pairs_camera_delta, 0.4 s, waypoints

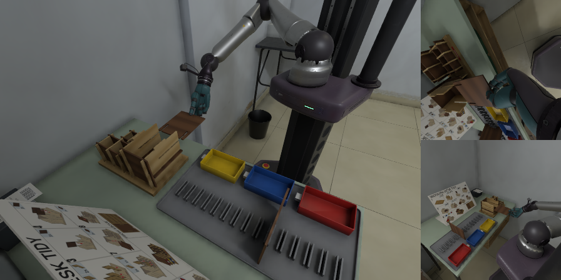R -74 -105 814, -20 73 -66, -14 64 75, 0, tips 18 47 120, 21 63 126, 3 60 125, -10 40 66, -21 39 59. Base. Camera 558, -5 -75 -66

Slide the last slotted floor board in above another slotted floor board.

position x=-3 y=+3 z=-4 rotation rx=+0.0 ry=+0.0 rz=+0.0 thumb thumb_x=+0 thumb_y=+9 thumb_z=-4 index index_x=-1 index_y=-6 index_z=-1 middle middle_x=+0 middle_y=-4 middle_z=-2 ring ring_x=+0 ring_y=+0 ring_z=+0 little little_x=+0 little_y=+0 little_z=+0 | base forward=+0 left=+0 turn_left=+0.0
